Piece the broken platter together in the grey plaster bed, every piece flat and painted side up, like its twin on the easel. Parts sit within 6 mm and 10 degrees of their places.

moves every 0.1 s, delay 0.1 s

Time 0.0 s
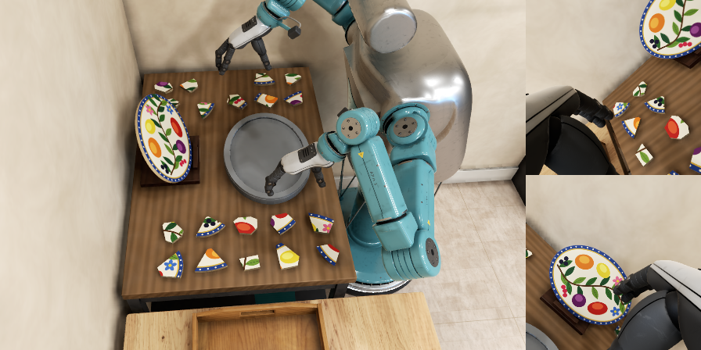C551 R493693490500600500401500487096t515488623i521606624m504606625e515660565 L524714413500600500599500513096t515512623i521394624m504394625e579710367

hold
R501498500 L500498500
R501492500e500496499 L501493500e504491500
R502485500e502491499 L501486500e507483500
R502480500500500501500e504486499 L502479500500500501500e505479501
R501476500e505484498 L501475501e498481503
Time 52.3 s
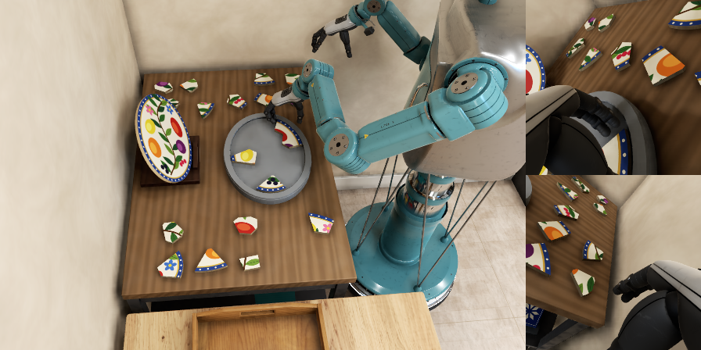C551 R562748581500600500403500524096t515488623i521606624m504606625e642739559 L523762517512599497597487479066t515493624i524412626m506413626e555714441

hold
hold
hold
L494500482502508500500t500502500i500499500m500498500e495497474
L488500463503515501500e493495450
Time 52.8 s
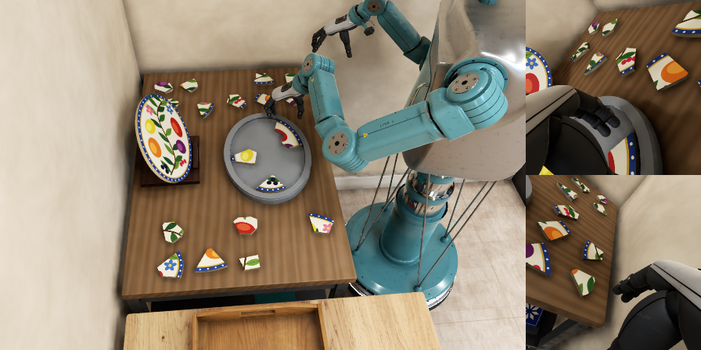C551 R562748581500600500403500524096t515488623i521606624m504606625e642739559 L522759514512599497596487474066t515494624i524412626m506412626e554713437

L485500453503518501500
L485500454502518501500
L486500456502518501500
L486500456502518501500
L485500455502518501500
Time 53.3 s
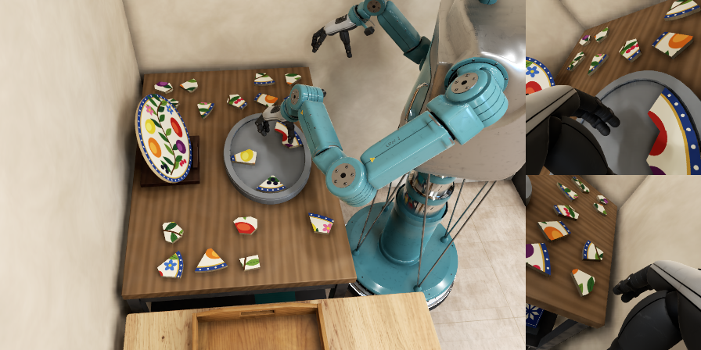C551 R562748581500600500403500524096t515488623i521606624m504606625e643739559 L515759490509600498582492443069t515495624i524411626m506411626e555708408

L485501455502518501500
L485500455502518501500
L485500455502518501500
L485500455501518502500
L485500455501518502500
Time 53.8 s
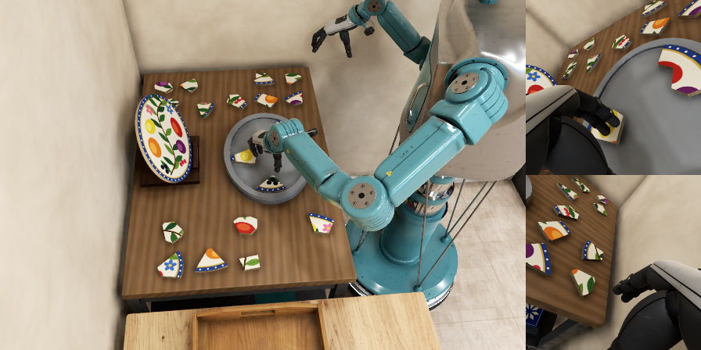C551 R562748581500600500403500524096t515488623i521606624m504606625e642739559 L507759465506600499559496419069t515495624i524411626m506411625e559698389

L485500456501518501500
L485500456501518501500
L486501456501518501500
L486501456501519502500
L487503456501519502500
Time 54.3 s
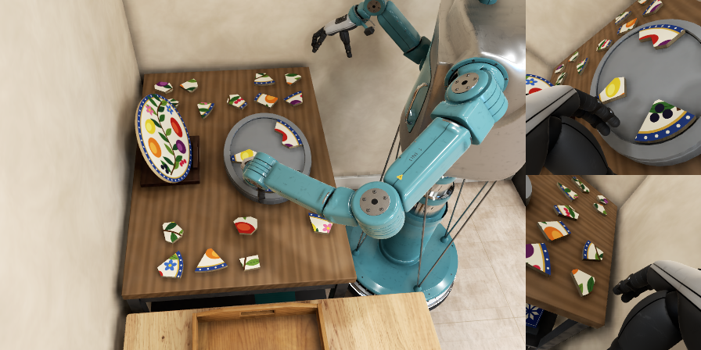C551 R562748581500600500403500524096t515488623i521606624m504606625e642739559 L499759441503600500529499404069t515495624i524411626m506411625e562694383

L487506458500518502500
L489515466500517502500
L492521477500514501500
L496515488499509501500
hold
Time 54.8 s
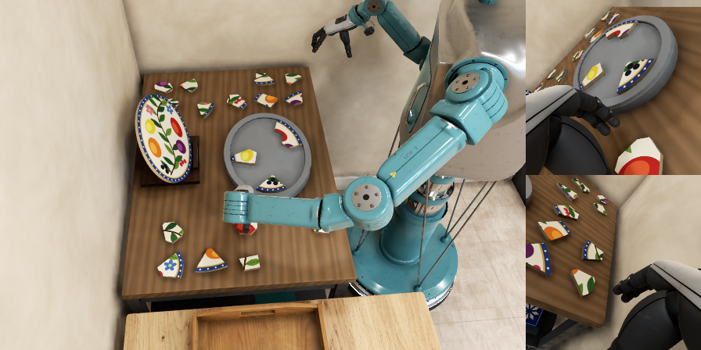C551 R562748581500600500403500524096t515488623i521606624m504606625e642739559 L494766426500600501503501400069t515495624i524411626m506411626e557697390

hold
hold
L500511500t500497500i500501500m500503500
L500520500500499500500t500495500i500503500m500505500
L501520500t500495500
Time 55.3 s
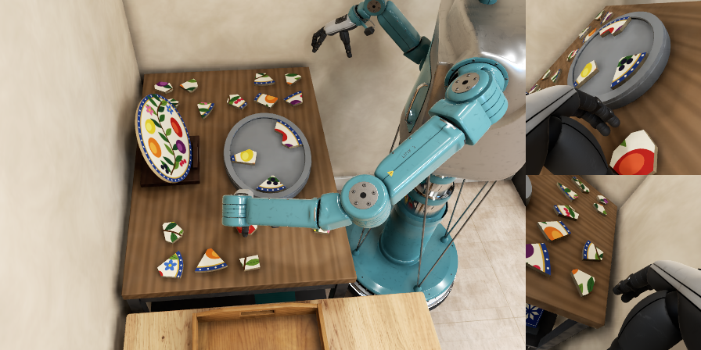C551 R562748581500600500403500524096t515488623i521606624m504606625e642739559 L494770425500600500503500400065t515493624i524412626m506413626e557699392

L500513500t500495500i500503500m500505500
L500507500t500496500i500504500m500505500
Lt500496500m500505500
Lt500496500i500504500m500505500
Lt500496500i500504500m500505500
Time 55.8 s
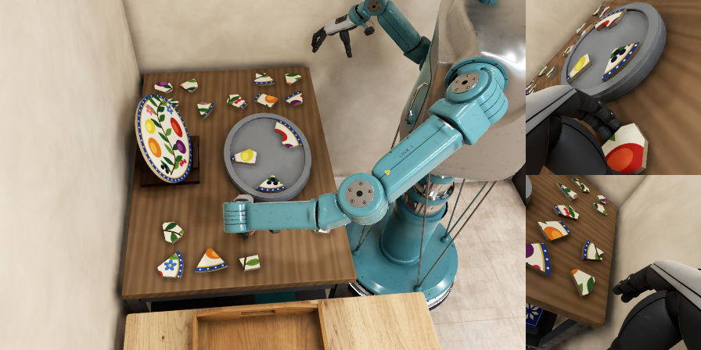C551 R562748581500600500403500524096t515488623i521606624m504606625e642739559 L494774425500600500503500400053t515487624i524417626m506420625e556700394

Lt500496500i500504500m500505500
Lt500496500i500505500m500505500
Lt500501500i500506500m501500500
Lt500499500i500501500m500501500
Lt500494499i499501499m500503499
Lt501489499i499503499m500505499
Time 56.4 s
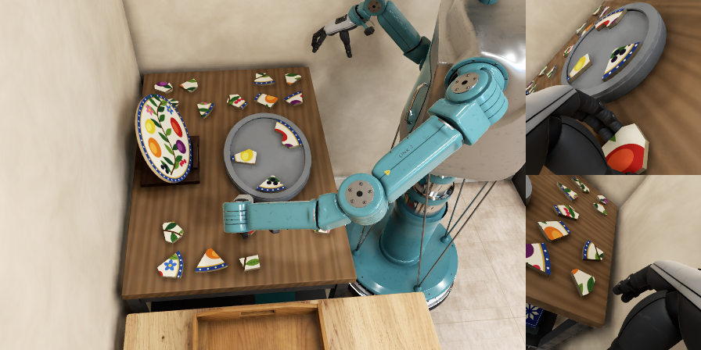C551 R562748581500600500403500524096t515488623i521606624m504606625e642739559 L494774425500600500503500400050t515487625i524422626m507423626e556700394

Lt501488499i499505500
Li500505500m500505499
Li500506500m500506499
Li500506499
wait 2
L500488501500499500500e501491490
L501475504500496500500
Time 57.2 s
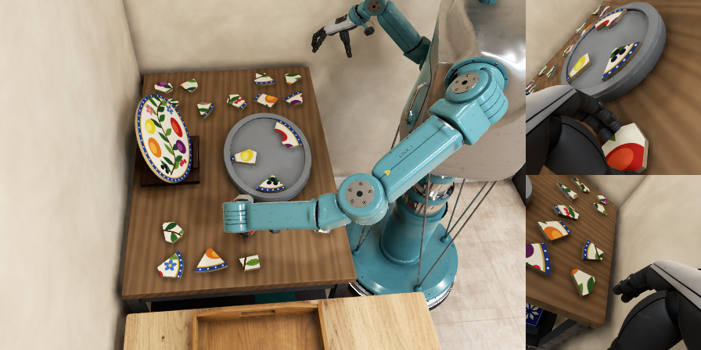C551 R562748581500600500403500524096t515488623i521606624m504606625e642739559 L494773425500600500503500400047t515485625i524422625m507423625e556700394

L504468517500490500500
L509471534500485499500
L512481546500482500500
L514491552501481500500
L515497554501480500500
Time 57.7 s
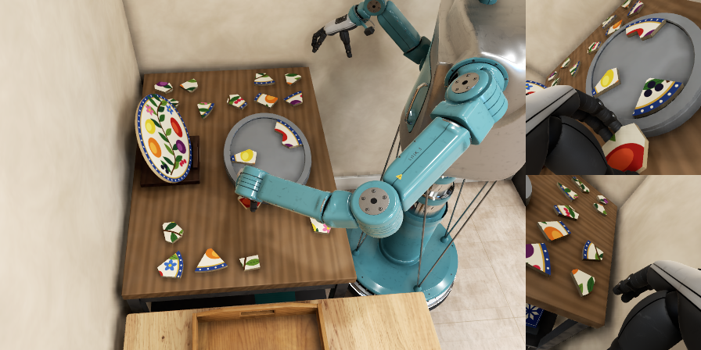C551 R562748581500600500403500524096t515488623i521606624m504606625e642739559 L498761441500600499527499404047t515485625i524422625m507424625e561694384

L514498555501480500500
L514498556501481500500
L514499555501481499500
L514500554501481499500
L514500553500480500500
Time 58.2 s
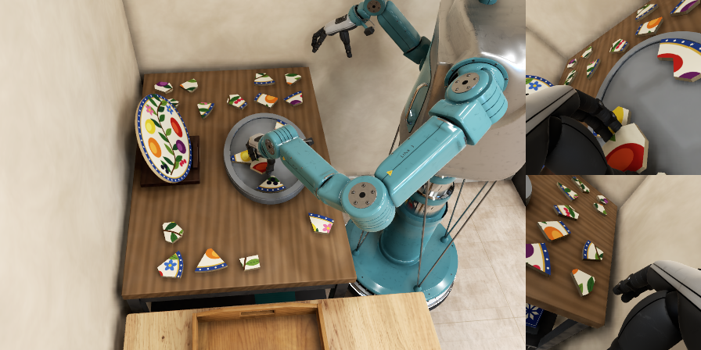C551 R562748581500600500403500524096t515488623i521606624m504606625e642739559 L505760470501600500558499419047t515485625i524422625m507424625e558698390

L513499553500480501500e492523540
L513499553501481501500e493522545
L512500548501482500500e496520546
L510500541500481500500e500517544
L506500524500469500500e505517541
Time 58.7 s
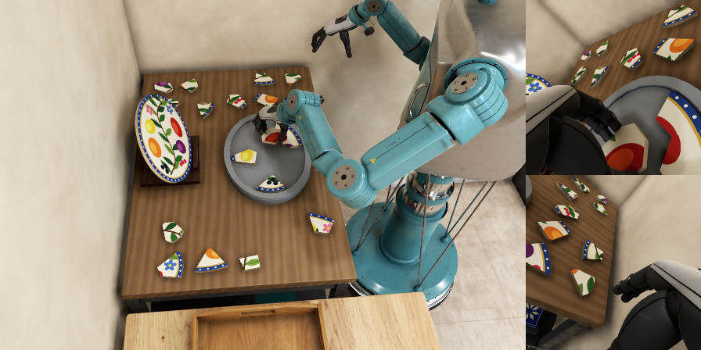C551 R562748581500600500403500524096t515488623i521606624m504606625e642739559 L512760498501600500583500444047t515485625i524422625m507424625e554710411

L502500508500455500500e509518541
L500500500500448500500e511516545
L500500500500446500500
L500500500499446500500
L500500499499448500500
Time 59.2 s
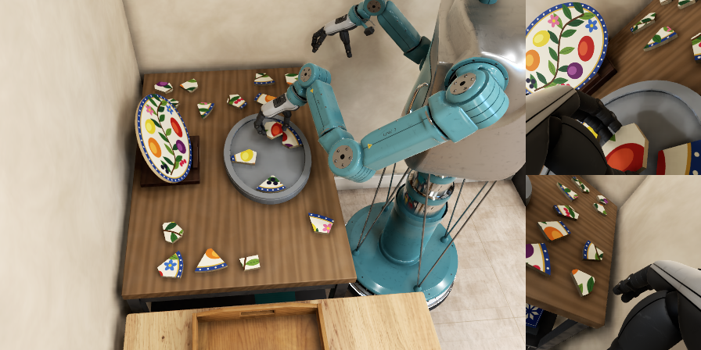C551 R562748581500600500403500524096t515488623i521606624m504606625e643739559 L513760502501600501593499536047t515485625i524422625m507424625e560718442

L501501499499457500500e504492542
L501501499499466500500e496485530
L499500500499470500500e487477523
L499502500502476499500e479471511
L498506498508487495500e482482493
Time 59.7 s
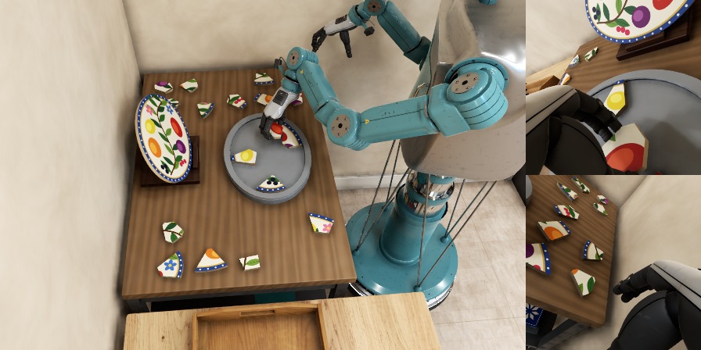C551 R562748581500600500403500524096t515488623i521606624m504606625e642739559 L513760502501600501553499585047t515485625i524422625m507424625e556709457

L498508496511495493500e491497484
L500506498507499496500
L500502500
hold
hold
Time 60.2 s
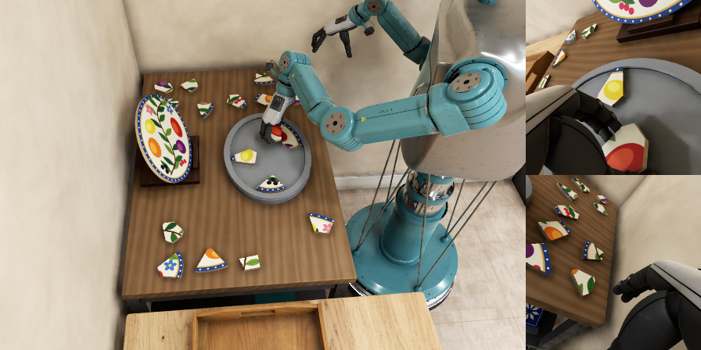C551 R562748581500600500403500524096t515488623i521606624m504606625e642739559 L513763502506599511549487586047t515485625i524422625m507424625e554709453

L500503499500500499500
L501506499
L501508500
L500509500
hold
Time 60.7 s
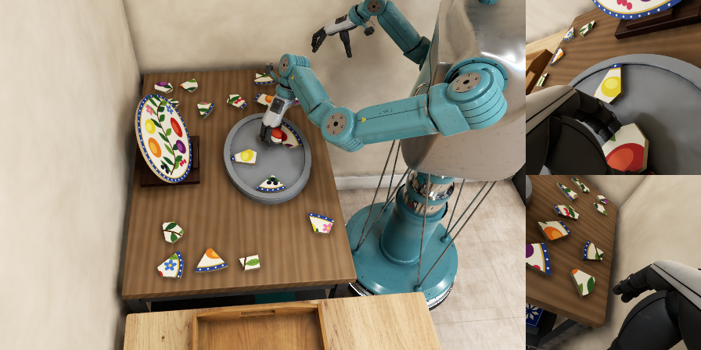C551 R562748581500600500403500524096t515488623i521606624m504606625e642739559 L513766501507599511549487586047t515485625i524422625m507424625e555710453

hold
hold
L500501500t500494500i500502500m500503500
L500502500t500499500i500501500m500501500
Lt500501500i500499500m500499500
L500498500t500501500i500498500m500498500
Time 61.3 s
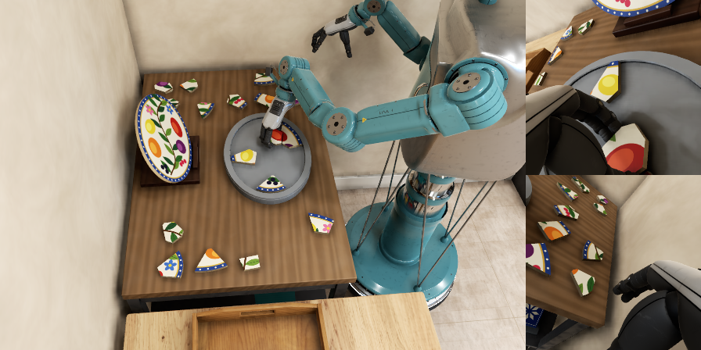C551 R562748581500600500403500524096t515488623i521606624m504606625e642739559 L513767501507599511549487586049t515486625i524421625m507423626e555710453

L499488498500502500500t500502500i500497500m500497500
L498478492500504501500t500503500i500497500m500497500
L496482474500509502500t500505500i500495500m500493500e487497464
L493492456499514502500e488499444
L491498446499517502500e493500435
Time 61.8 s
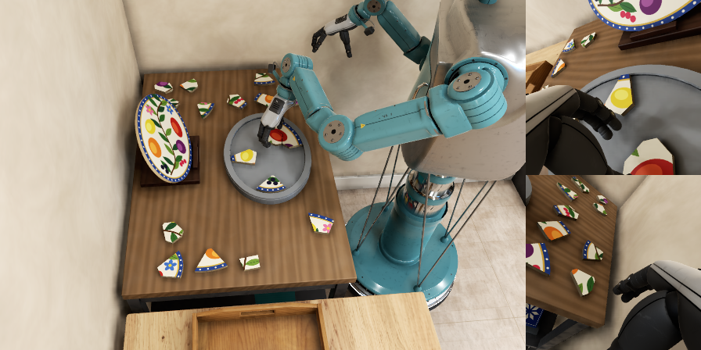C551 R562748581500600500403500524096t515488623i521606624m504606625e642739559 L511760491506599510560489579060t515491625i524416625m507416626e551709439

L492500444499517502500e499498434
L492500445499517502500e503493435
L492500446499517502500e507489437
L491500445499517502500e511485439
L491501445499517502500
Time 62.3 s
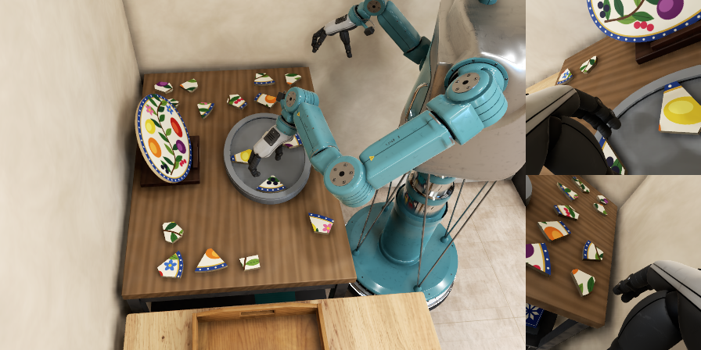C551 R562748581500600500403500524096t515488623i521606624m504606625e642739559 L508760464504600507581492559062t515492625i524415625m507414626e552706411

L492501445499517502500
L492500446499517502500
L491500446499517502500
L491500445499518502500
L491500445499518501500
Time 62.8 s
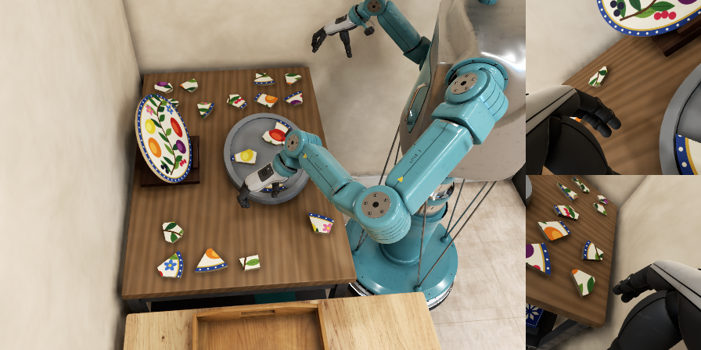C551 R562748581500600500403500524096t515488623i521606624m504606625e642739559 L503760431502600504596497526062t515492625i524415625m507414626e567692378

L491499445499517501500
L491500446499517502500
L491500447499517502500
L493500452499515501500
L494500461499514501500
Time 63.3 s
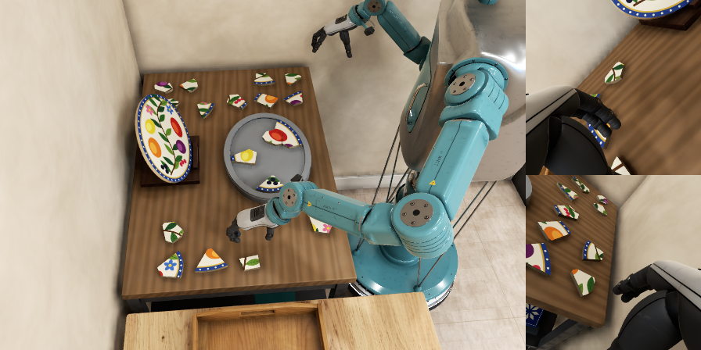C551 R562748581500600500403500524096t515488623i521606624m504606625e642739559 L499760403501600501600499495062t515492625i524415625m507414626e578679366

L496500478499518501500
L498500493500522500500
L499500499500524500500
L500500500500524500500
L500500500500525500500
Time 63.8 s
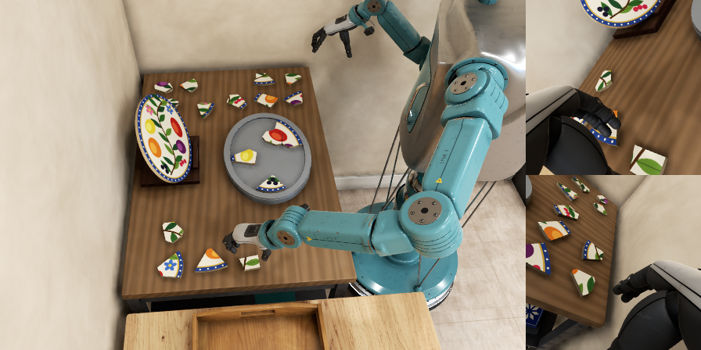C551 R562748581500600500403500524096t515488623i521606624m504606625e642739559 L498760397501600500591500458062t515492625i524415625m507414626e578677365

L500500501500527500500
L500500502500528500500
L500500501500528500500
L500500501500536500500
L500501500500546501500
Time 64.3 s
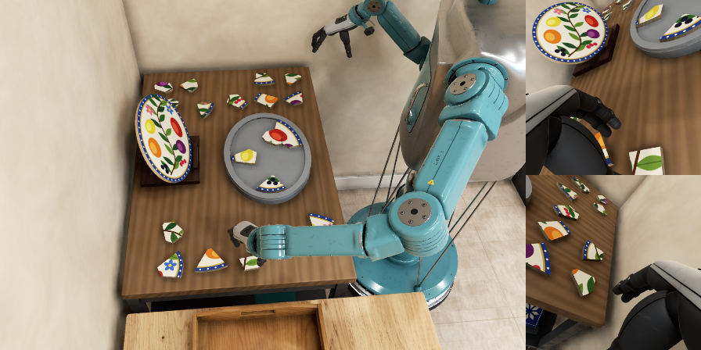C551 R562748581500600500403500524096t515488623i521606624m504606625e642739559 L498760397501600500562499422062t515492625i524415625m507414626e575681368

L500509501500536501500
L500520501500517500500
L501518500
L501509500
hold
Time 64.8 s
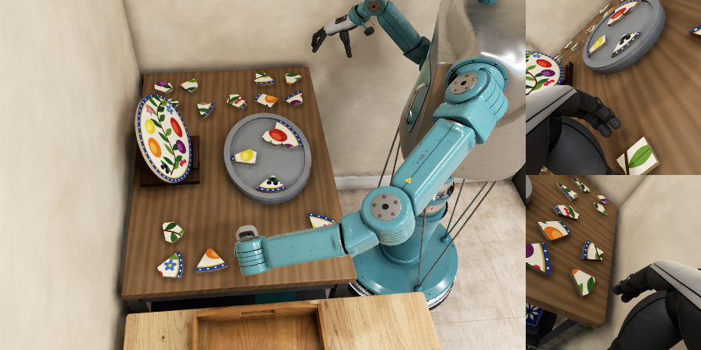C551 R562748581500600500403500524096t515488623i521606624m504606625e642739559 L498766397500600500525500403062t515492625i524415625m507414626e565691378

hold
L499510500t500499500i500501500m500501500
L499519499t500496500i500505500m500505500
L500519500
L500513500t500496500i500505500m500506500
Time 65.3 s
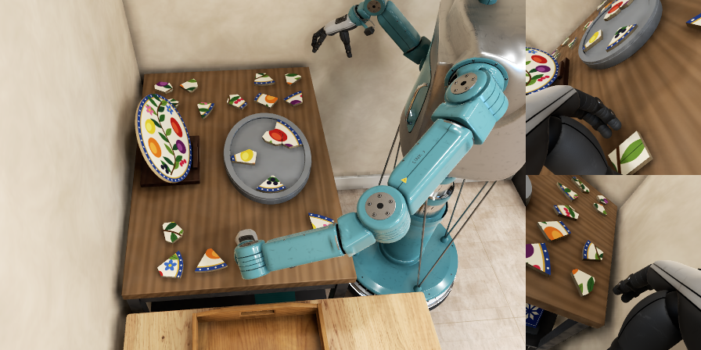C551 R562748581500600500403500524096t515488623i521606624m504606625e642739559 L498772397500600500525500403055t515489625i524419625m507418626e563695382

L500506500t500496500i500505500m500506500
L500502500i500505500m500506500
Lt500496500i500505500m500506500
Lt500496500i500506500m500506500
Lt500495500i500506500m500506500
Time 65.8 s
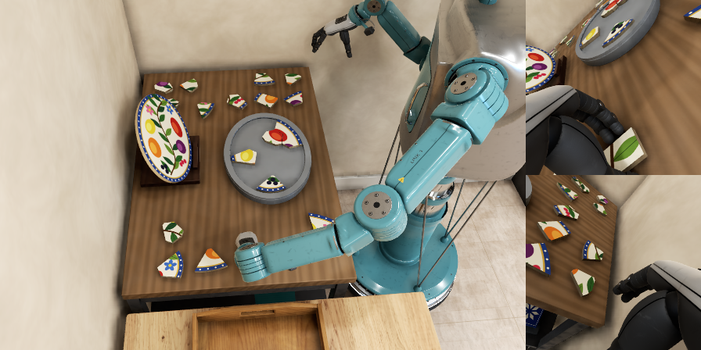C551 R562748581500600500403500524096t515488623i521606624m504606625e642739559 L498774397500600500525500403045t515485625i524426626m507426626e563695383

Li500506500m500506500
Lt500494500i500506500m500506500
Lt500494500i500506500m500506500
Lt500493500i500506500m500506500
Lt500497500i500504500m500506500
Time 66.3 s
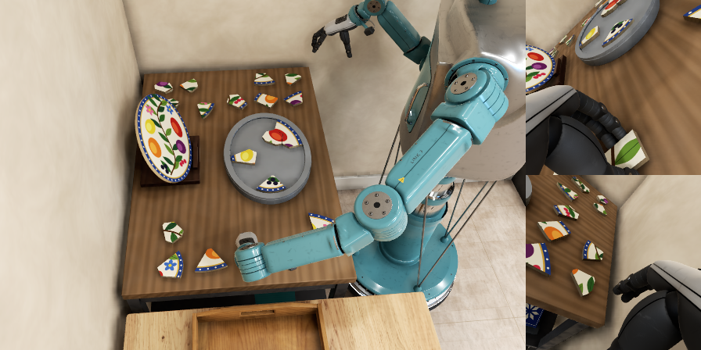C551 R562748581500600500403500524096t515488623i521606624m504606625e642739559 L498773397500600500525500403032t515481625i524435626m507435626e563695383

Lt500494499i499502499m500502499
Lt501489498i499503499m499503498
Lt501485497i499504499m499504498
Li499505498
L500499500500499500500t501486497i499507498m500507498
L500489500
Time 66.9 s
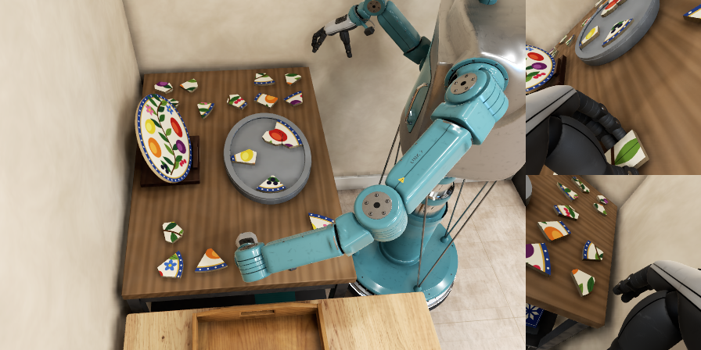C551 R562748581500600500403500524096t515488623i521606624m504606625e642739559 L498774397500600500525500403030t515480625i524435625m506435626e563695382

L500477503500497500500
L501470516500493500500
L503471531500489500500
L506480544500486500500
L507490551501486500500e506487491
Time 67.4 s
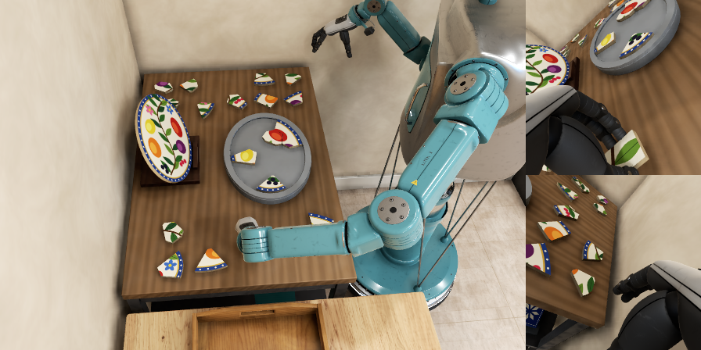C551 R562748581500600500403500524096t515488623i521606624m504606625e642739559 L498761406500600499538499407030t515480625i524435626m507435626e570687373

L507496553501486500500
L506498553501486500500
L506500553501485500500
L506500554501485500500
L506499554501486499500
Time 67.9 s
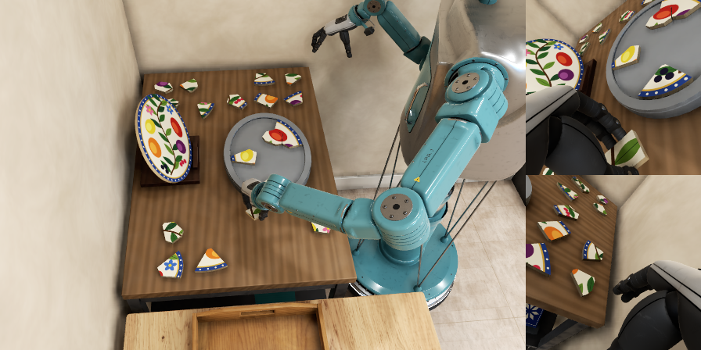C551 R562748581500600500403500524096t515488623i521606624m504606625e642739559 L501760431500600499558499419030t515480625i524435626m507435626e568685373

L506499553501486500500
L506500552500485500500
L505500552500485500500
L505499552500485500500
L505500552500485500500
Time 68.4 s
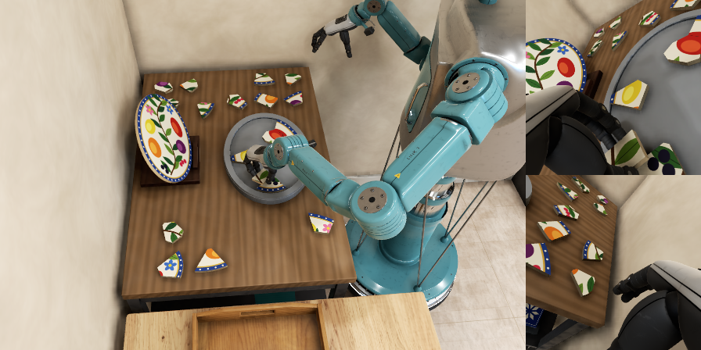C551 R562748581500600500403500524096t515488623i521606624m504606625e642739559 L504760460501600500577499437030t515480625i524435626m507435626e561695385

L506500552500486501500e486522543
L506501551500486501500e487520546
L505507543500487500500e492518543
L503514531500490500500
L502511516500494500500
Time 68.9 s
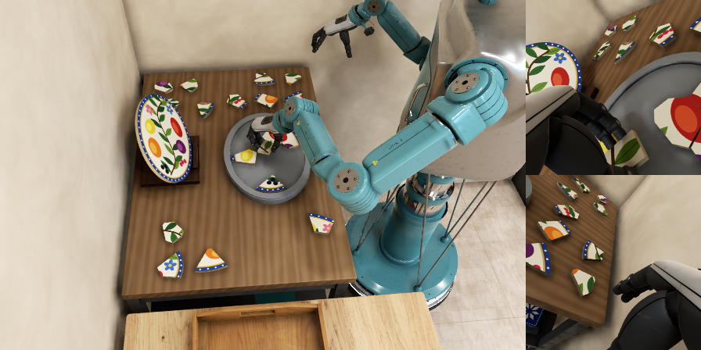C551 R562748581500600500403500524096t515488623i521606624m504606625e642739559 L507762489501600500592499461030t515480625i524435626m507435626e554708411

L501504505
hold
hold
L501503499500501502500
L502507499t500487497
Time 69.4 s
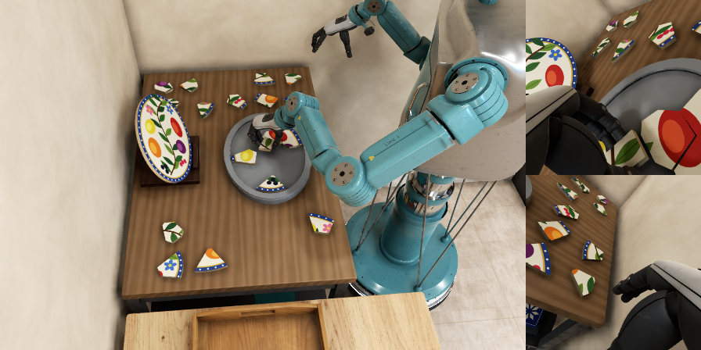C551 R562748581500600500403500524096t515488623i521606624m504606625e642739559 L507764491500600500593500464030t515480625i524435626m507435626e554709413

L502509500500500502500
L500509501500500501500
hold
L500502500
hold
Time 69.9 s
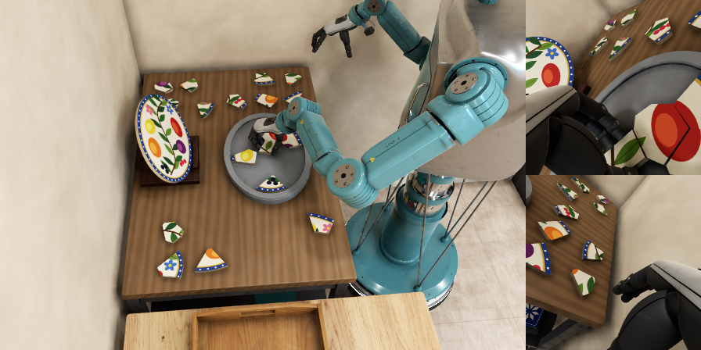C551 R562748581500600500403500524096t515488623i521606624m504606625e642739559 L508768491498600500593502463030t515480624i524436625m507435626e555711413

hold
L500501500t500490499i499505499m500505498
Lt500497500i500502500m500502500
Lt500501500i500499500m500499500
L500498500t500501500i500498500
L501488501t500501500i500498500m500498500
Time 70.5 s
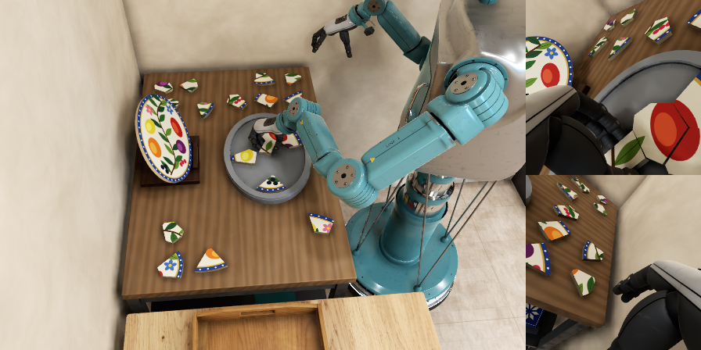C551 R562748581500600500403500524096t515488623i521606624m504606625e642739559 L508768491498600500593502463033t514482625i524434626m507434626e555711413

L502478505500502500500t500502500i500497500m500497500
L509480522500505500500t500505500i500493500m500493500
L516487540500507499500t500509499i500486499m500486499e492499528
L520494549499508499500t501513500i500483500m500483499e493501538
L521497551500509500500t501512500i500485500m500485499e497502540
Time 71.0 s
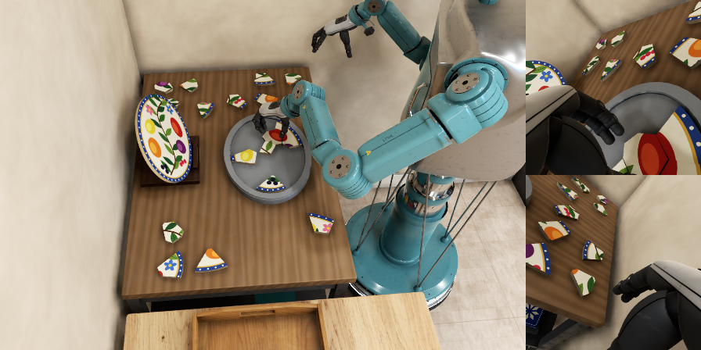C551 R562748581500600500403500524096t515488623i521606624m504606625e642739559 L512760503499600500590501456050t514489624i524423625m507423626e553710419

L522500551500509500500t501506500e500503541
L521500551500508500500t500501500e502501542
L521500551500508499500t500498500e504499543
L521500551501509499500e506497543
L521501550501509500500
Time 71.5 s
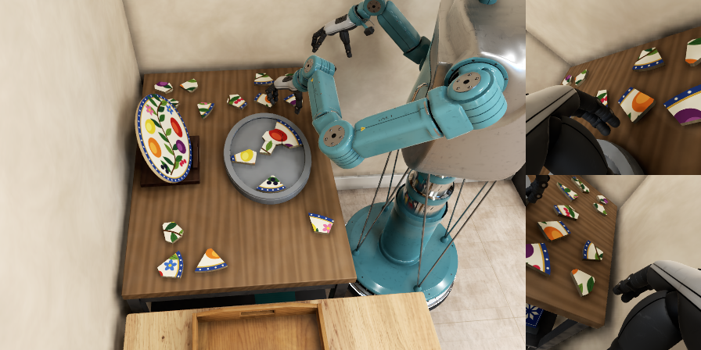C551 R562748581500600500403500524096t515488623i521606624m504606625e642739559 L525760534500600499581500441069t515495624i524412626m507411625e553710446

L520504549501508500500e508492542
L517513540500508500500e505488535
L511519527500506500500e504488526
L506514513501503500500e503493513
hold
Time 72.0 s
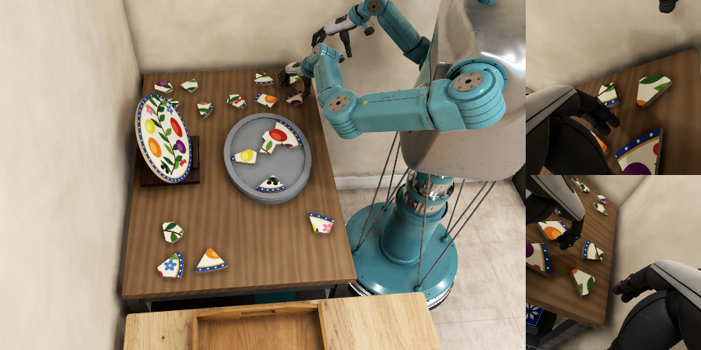C551 R562748581500600500403500524096t515488623i521606624m504606625e642739559 L532766552500600500573500432069t515495624i524412626m507411625e556705463

L500500500
hold
L500502500t500497500i500502500m500503500
L500510500t500495500i500504500m500505500
L500518499
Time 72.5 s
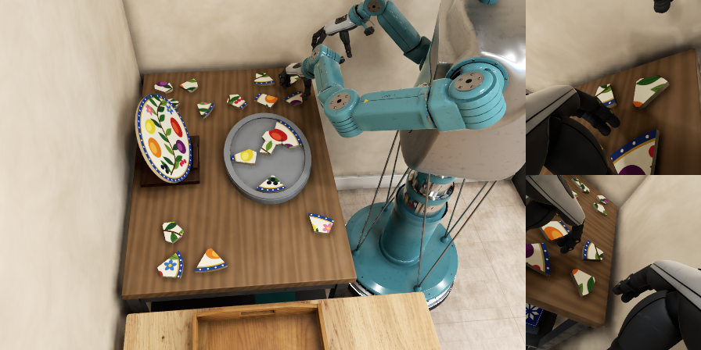C551 R562748581500600500403500524096t515488623i521606624m504606625e643739559 L532768552500600500573500432064t515493624i524413626m507414625e557706463

L500519499t500496500i500504500m500505500
L500514499500501500500t500496500i500504500m500505500
L500507500t500496500i500504500m500505500
Lt500496500i500505500m500505500
Lt500496500i500505500m500505500
